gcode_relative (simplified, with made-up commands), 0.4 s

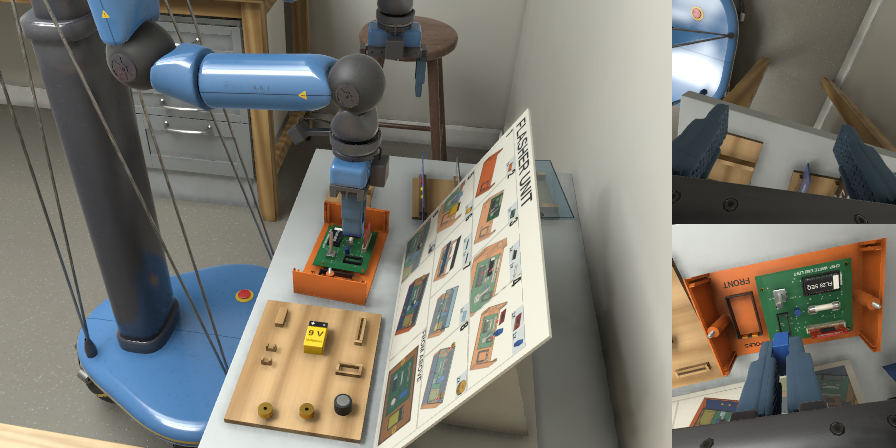R 432 -275 93, 0 0 -100, 8 100 0, 12. L 443 118 119, 0 0 -100, 99 13 0, 94. Base. Camera 542 -1037 695, -14 77 -62, 98 18 0

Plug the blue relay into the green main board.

T1 G91 G1 X0.2 Y0.8 Z-32.7 A0.0 B0.0 C0.0 S0.2
